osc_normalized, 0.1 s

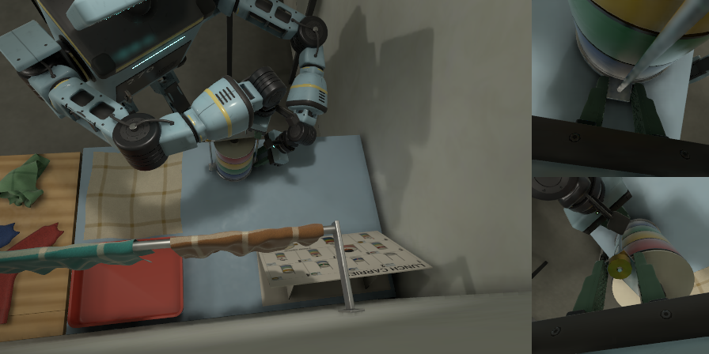R 460 103 238, 0 1 -100, 51 -86 -1, 32. L 462 108 20, -36 -54 -77, -83 55 0, 28. Base. Camera 762 -284 1106, -20 32 -93, 69 72 10

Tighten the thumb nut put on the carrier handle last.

[0.000, 0.000, 0.000, 0.000, 0.000, 0.000, 0.41, 0.000, 0.000, 0.000, 0.000, 0.000, 0.000, 0.98, 0.000, 0.000, 0.000]
